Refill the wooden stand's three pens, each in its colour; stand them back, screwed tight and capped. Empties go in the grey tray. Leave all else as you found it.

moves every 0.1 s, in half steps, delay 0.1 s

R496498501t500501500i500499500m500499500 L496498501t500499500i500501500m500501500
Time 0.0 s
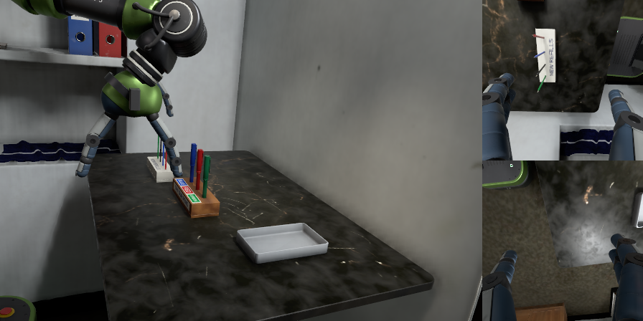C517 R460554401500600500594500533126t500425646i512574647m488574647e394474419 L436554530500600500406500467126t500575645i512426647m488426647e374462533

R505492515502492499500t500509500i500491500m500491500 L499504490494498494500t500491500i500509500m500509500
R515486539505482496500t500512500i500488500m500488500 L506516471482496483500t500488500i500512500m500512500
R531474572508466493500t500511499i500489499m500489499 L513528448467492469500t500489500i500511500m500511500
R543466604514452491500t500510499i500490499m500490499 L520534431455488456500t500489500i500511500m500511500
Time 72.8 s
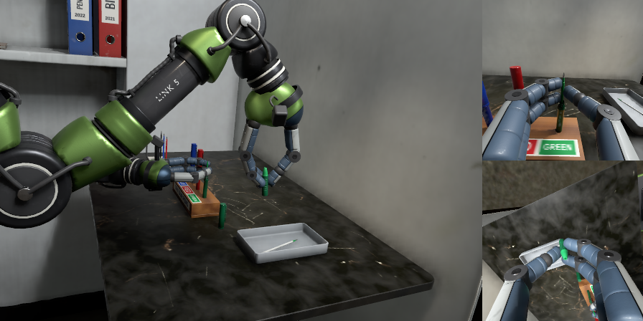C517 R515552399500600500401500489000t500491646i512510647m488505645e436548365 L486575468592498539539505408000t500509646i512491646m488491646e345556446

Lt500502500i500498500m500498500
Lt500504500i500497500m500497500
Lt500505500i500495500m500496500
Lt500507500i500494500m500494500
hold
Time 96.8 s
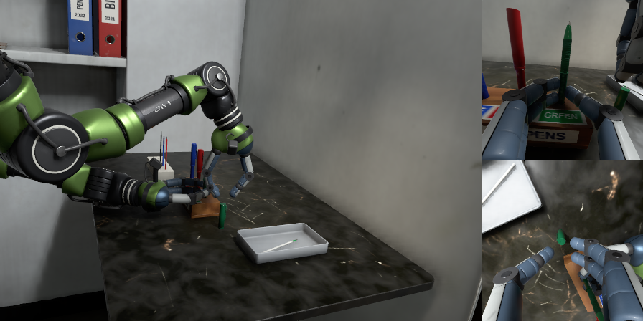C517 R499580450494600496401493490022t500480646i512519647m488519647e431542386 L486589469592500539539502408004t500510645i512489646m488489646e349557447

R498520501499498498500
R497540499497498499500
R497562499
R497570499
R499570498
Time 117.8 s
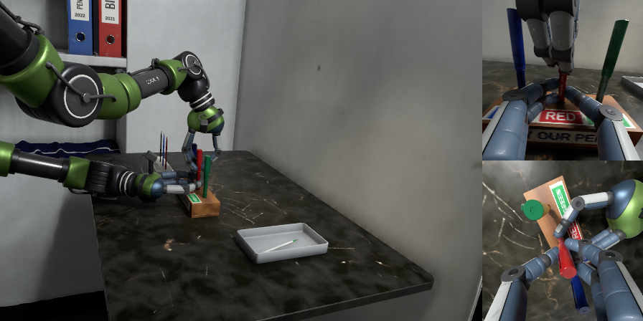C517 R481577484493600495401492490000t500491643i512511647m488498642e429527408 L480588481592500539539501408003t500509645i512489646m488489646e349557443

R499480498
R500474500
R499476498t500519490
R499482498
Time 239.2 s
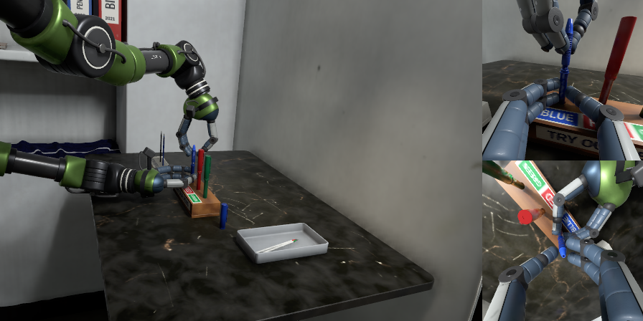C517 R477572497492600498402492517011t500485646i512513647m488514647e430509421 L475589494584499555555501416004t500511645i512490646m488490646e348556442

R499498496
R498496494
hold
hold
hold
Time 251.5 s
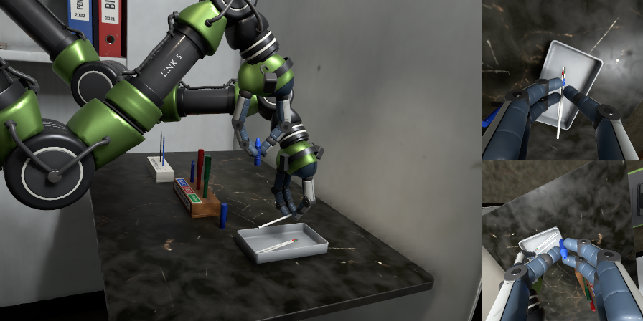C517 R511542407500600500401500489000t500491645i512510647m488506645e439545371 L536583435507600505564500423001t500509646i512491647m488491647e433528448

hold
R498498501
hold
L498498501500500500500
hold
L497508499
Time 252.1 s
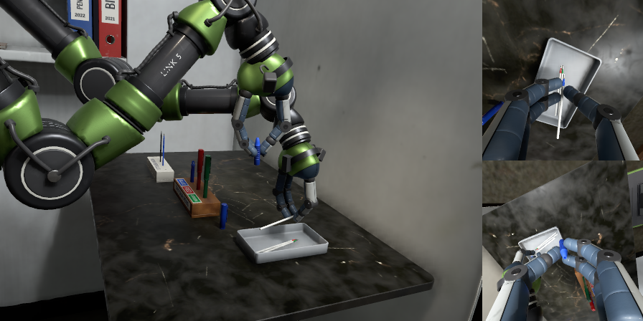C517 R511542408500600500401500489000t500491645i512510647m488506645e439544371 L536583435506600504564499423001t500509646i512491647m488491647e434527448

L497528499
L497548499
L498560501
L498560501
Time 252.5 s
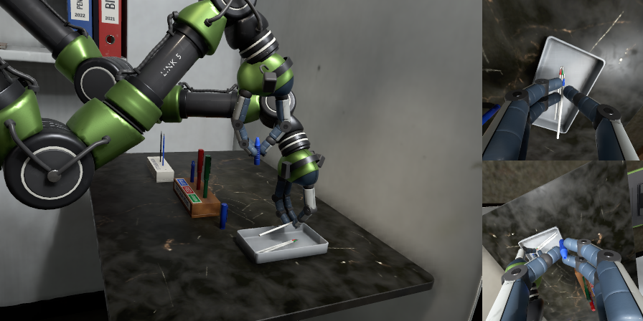C517 R511542408500600500401500489000t500491645i512510647m488506645e439544371 L536588434506600504564500423001t500509646i512491647m488491647e435527448

L496554501
L496540501
L496524501
hold
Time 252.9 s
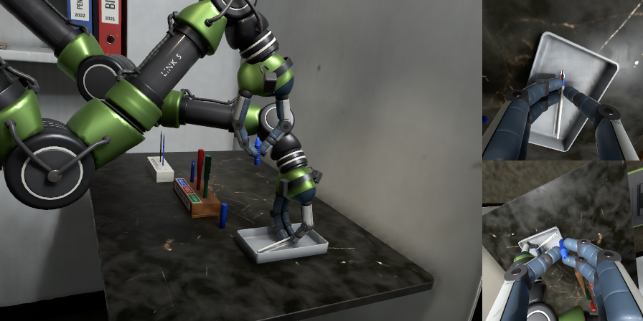C517 R511542408500600500401500489000t500491645i512510647m488506645e439544371 L536596435506600504564500423001t500509646i512491647m488491647e436525448

hold
hold
L497500499
hold
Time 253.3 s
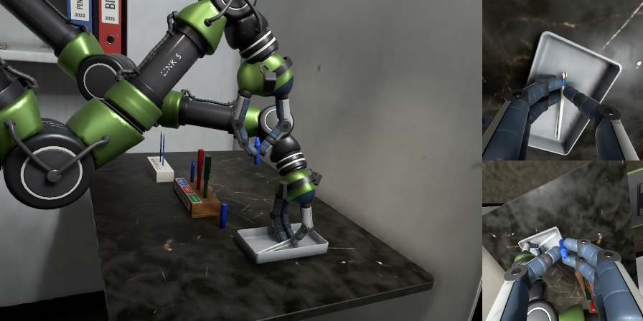C517 R511542408500600500401500489000t500491645i512510647m488506645e439544371 L536597435506600504564499423001t500509646i512491647m488491647e436525448

hold
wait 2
Lt500499499i500501500m500501500
Lt500501500i500501500m500501500
Lt500502500i500498500m500498500
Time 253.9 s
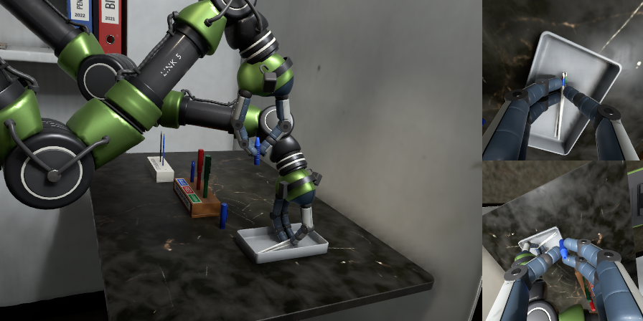C517 R511542408500600500401500489000t500491645i512510647m488506645e439544371 L536597435506600504564499423001t500510646i512491647m488491647e436525448

Lt500503500i500497500m500497500
Lt500504500i500495500m500495500
Lt500506500m500494500
Li500498500m500494501
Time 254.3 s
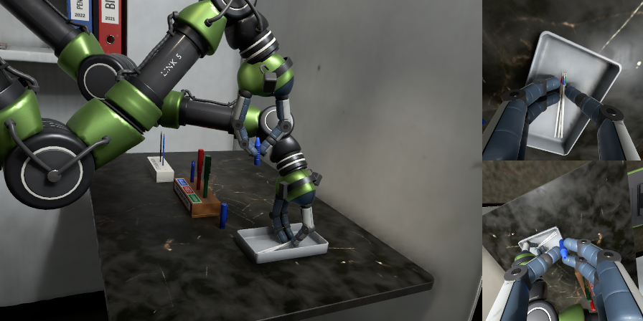C517 R511542408500600500401500489000t500491645i512510647m488506645e439544371 L536597435506600504564499423007t500512645i512487647m488489646e436525448

Lt500504500m500495501
L496484501m500496501
L496460501t500501500m500496501
L486432509i500499500
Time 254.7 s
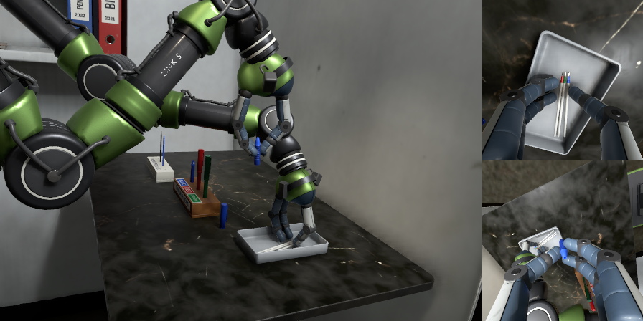C517 R511542408500600500401500489000t500491645i512510647m488506645e439544371 L536596435506600504564499423015t500517645i512486647m488484647e436525448

L466410519497502497500t500499500m500501500
L442404535493504492500
L418408551490508488500
L400414563489510487500m500501500
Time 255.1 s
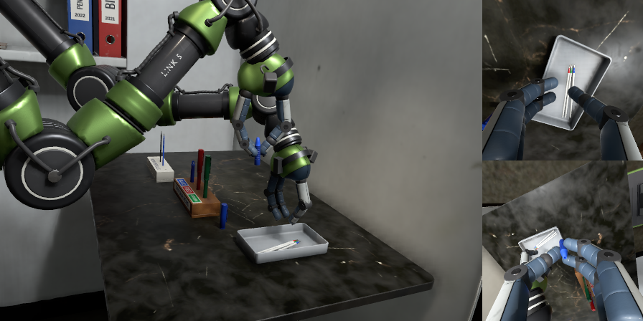C517 R511542408500600500401500489000t500491645i512510647m488506645e439544371 L531583438509600502563496423014t500516645i512485647m488484647e430531449

L392420570487510485500
L388422571487510485500
L388422571487510485500
L388422569487512485500
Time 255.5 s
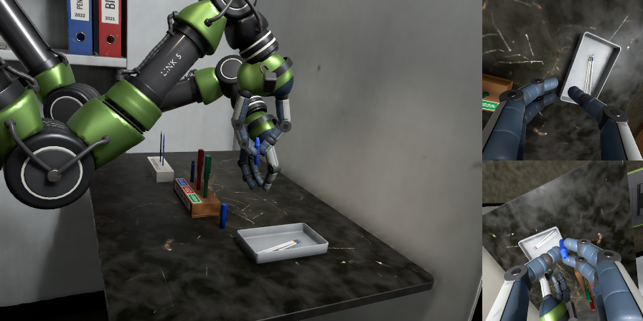C517 R511542408500600500401500489000t500491645i512510647m488506645e439544371 L516571448517598495558486420014t500516645i512485647m488485647e416543455

L388422571487512485500
L387424574487512485500
L388428575485510486500
L386438578484510484500
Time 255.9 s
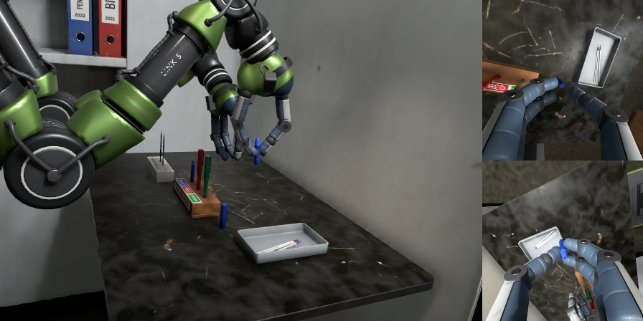C517 R511542408500600500401500489000t500491645i512510647m488506645e439544371 L497557461526596486551474418014t500516645i512485647m488485647e401550461

L386448584484512484500
L387464588495510477500
L392482589510506465500
L397500587527500454500
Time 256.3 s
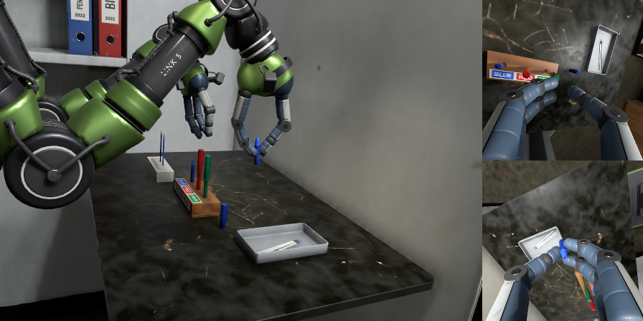C517 R511542408500600500401500489000t500491645i512510647m488506645e439544371 L483551473534592479544465418014t500516645i512485647m488485647e393552465

L403516585541494445500
L410530585548490441500
L413544588552488439500
L415556590553488437500
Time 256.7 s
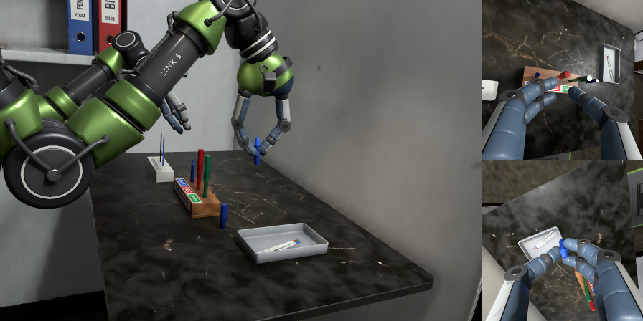C517 R511542408500600500401500489000t500491645i512510647m488506645e440544371 L469554487560580497537470412014t500516645i512485647m488485647e374557458

L418564593553486437500
L419568595555486436500
L421572596555486436500
L421572596555486436500
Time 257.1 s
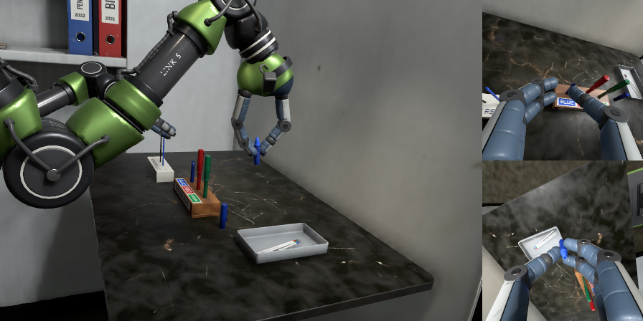C517 R511542408500600500401500489000t500491645i512510647m488506645e440544372 L457563503583552520534482408014t500516645i512485647m488485647e357558441

L423572594553486437500
L429566587549488443500
L439554574541488451500
L456538554531492465500
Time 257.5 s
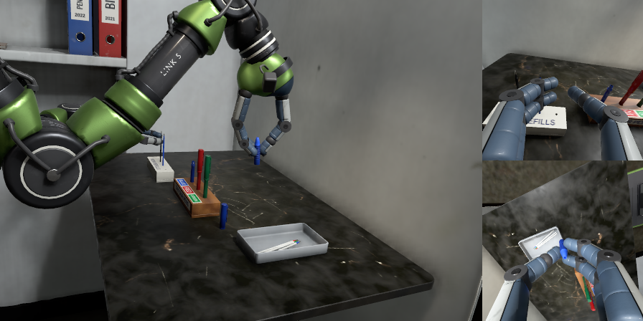C517 R511542408500600500401500489000t500491645i512510647m488506645e440544372 L446573518593515535536495407014t500516645i512485647m488485647e358557434

L472522530519494479500
hold
hold
hold
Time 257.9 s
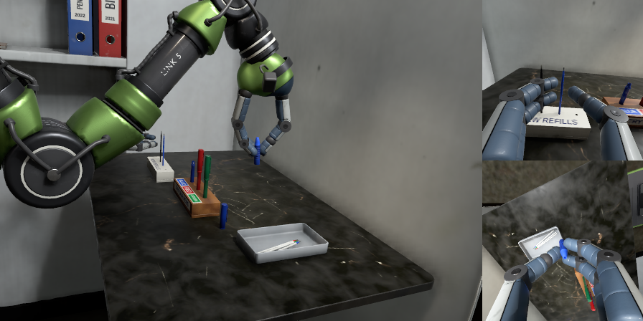C517 R511542408500600500401500489000t500491645i512510647m488506645e440544372 L442576523592500538538500408014t500516645i512485647m488485647e361557437

hold
hold
L519496507
L535496512498500501500
L545494517
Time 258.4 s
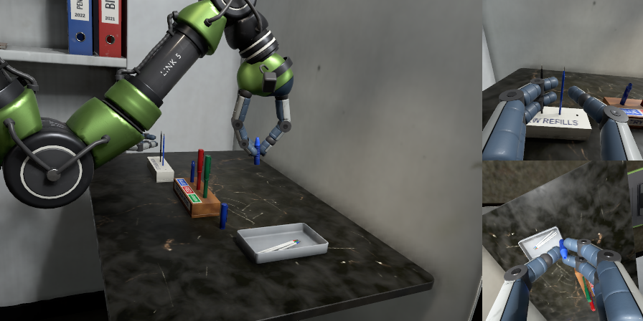C517 R511542408500600500401500489000t500491645i512510647m488506645e440544372 L443576524592500538538500408014t500516645i512485647m488485647e360557437

L541496516
L526498511
hold
hold
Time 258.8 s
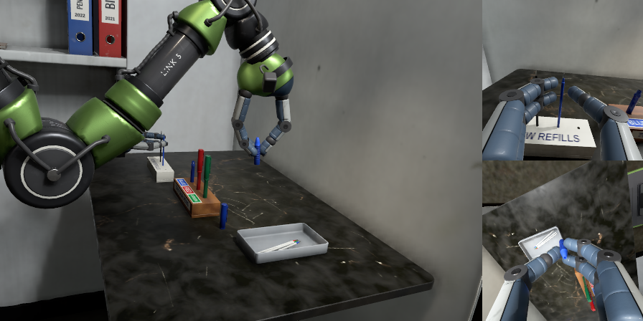C517 R511542408500600500401500489000t500491645i512510647m488506645e440544372 L449576526592500538538500408014t500516645i512485647m488485647e361558442

hold
Lt500496500i500505500m500504500
Lt500495500m500505500
Lt500499500i500502500m500501500
Lt500498499i500502499m500502499
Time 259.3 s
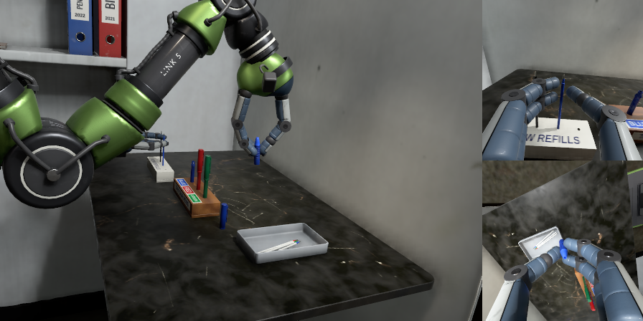C517 R511542408500600500401500489000t500491645i512510647m488506645e440544372 L450576526592500538538500408008t500513645i512488647m488487647e361558442

Lt500499500m500501500
Li500502499
Lt500498500i500503500m500503500
Lt500495500i500504500m500505500
Li500504500m500505500
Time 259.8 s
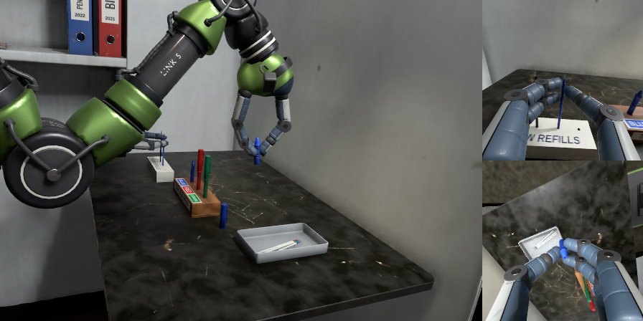C517 R511542408500600500401500489000t500491645i512510647m488506645e440544372 L450576526592500538538500408002t500510645i512491647m488491647e361558442

Lt500501500i500499500m500502500
Lt500499499i500501499m500501499
hold
Lt500497499i500502499m500502499
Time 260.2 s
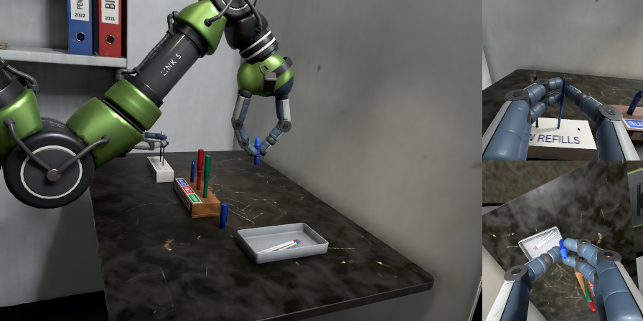C517 R511542408500600500401500489000t500491645i512510647m488506645e440544372 L450576526592500538538500408002t500510646i512492646m488491647e361558442

Li500502500
hold
hold
L499492498t500496499i500503499m500503499
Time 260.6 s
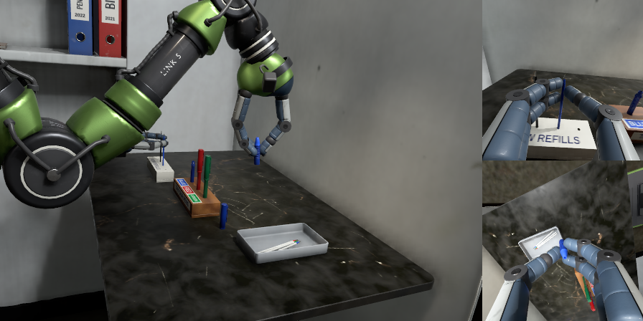C517 R511542408500600500401500489000t500491645i512510647m488506645e440544372 L450576526592500538538500408001t500510645i512492647m488491647e361558442

L497486499i500504499
L497478499t500496498
L497476499t500496498
L499480498
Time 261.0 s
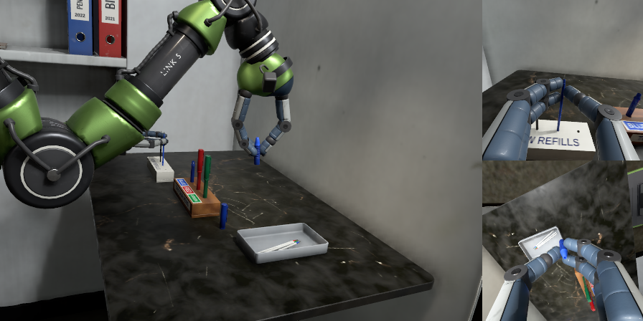C517 R511542408500600500401500489000t500491645i512510647m488506645e440544372 L450574526592500538538500408001t500509645i512492647m488492647e361558442

hold
hold
hold
hold
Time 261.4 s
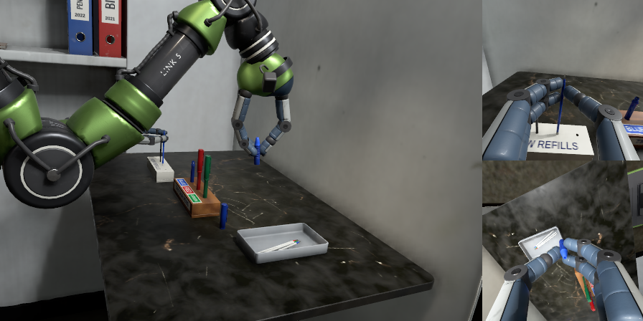C517 R511542408500600500401500489000t500491645i512510647m488506645e440544372 L450572526592500538538500408000t500509645i512492647m488491647e361558441

L501470497500498500500
L510446491499498503500
L540430468492494515500
L572430444485490526500
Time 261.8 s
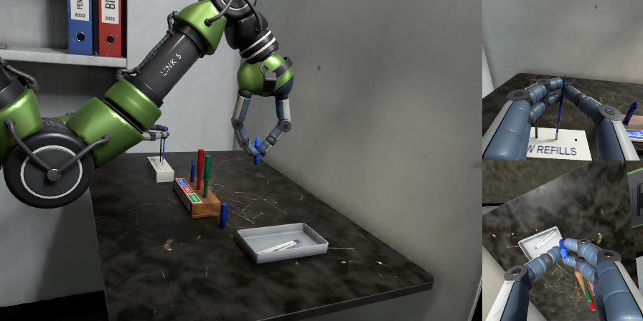C517 R511542408500600500401500489000t500491645i512510647m488506645e440544372 L452567525592503539539499408000t500509645i512492647m488491647e360558440

L599434422480486536500
L611434413477484539500
L613434407475482541500
L614434409475482539500
